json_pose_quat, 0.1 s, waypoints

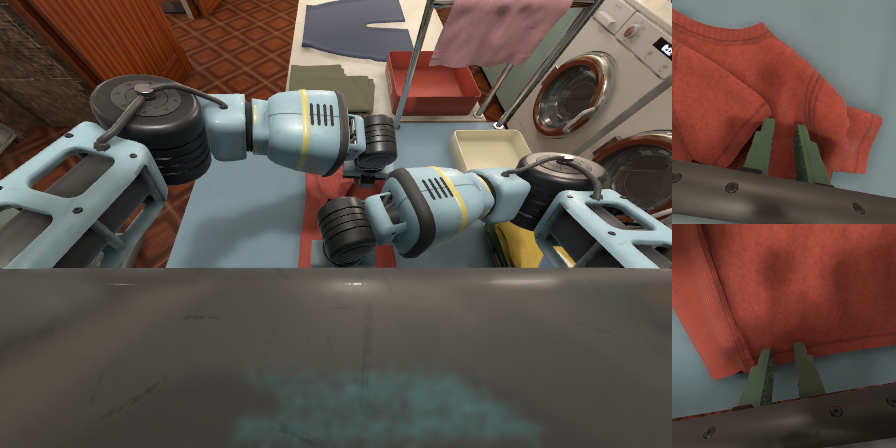R 296 -10 831, 0 2 -100, 1 -100 -2, 22. L 543 -73 835, 34 -1 -94, -7 -100 -1, 22. Base. Head 0 63. Camera 165 1 1318, 45 0 -89, 0 -100 0
{"right": {"position": [0.296, -0.010, 0.831], "rotation": [0.008, -1.000, -0.004, 0.002], "gripper": 0.022}, "left": {"position": [0.543, -0.073, 0.835], "rotation": [0.000, 0.984, -0.036, 0.173], "gripper": 0.022}, "base": [0.000, 0.000, 0.000], "head": [-0.001, 1.101]}

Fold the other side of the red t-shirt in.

{"right": {"position": [0.298, -0.041, 0.852], "rotation": [0.043, -0.999, -0.004, 0.002]}, "left": {"position": [0.537, -0.071, 0.853], "rotation": [0.005, 0.985, -0.017, 0.174]}, "head": [0.003, 1.099]}
